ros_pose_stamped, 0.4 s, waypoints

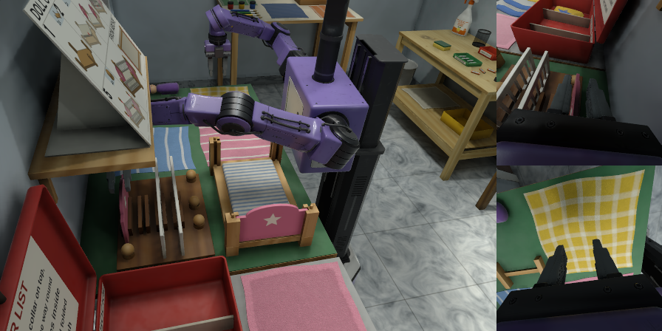R 350 -370 122, 0 0 -100, -100 -9 0, 43. L 635 308 146, -10 91 -41, 99 11 0, 26. Base. Camera 441 1027 793, -13 -76 -63, -99 13 5
right_pose: {position: {x: 0.3499, y: -0.3702, z: 0.1217}, orientation: {x: 0.737, y: -0.676, z: 0.000, w: 0.001}}
right_gripper: {position: 0.0434}
left_pose: {position: {x: 0.6353, y: 0.3077, z: 0.1457}, orientation: {x: -0.559, y: -0.625, z: -0.364, w: 0.405}}
left_gripper: {position: 0.0265}
base: {forward: 0.0000, left: 0.0000, turn_left: 0.000}

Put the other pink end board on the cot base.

left_pose: {position: {x: 0.6359, y: 0.3085, z: 0.1146}, orientation: {x: -0.559, y: -0.625, z: -0.364, w: 0.405}}
base: {forward: -0.0002, left: 0.0000, turn_left: 0.000}
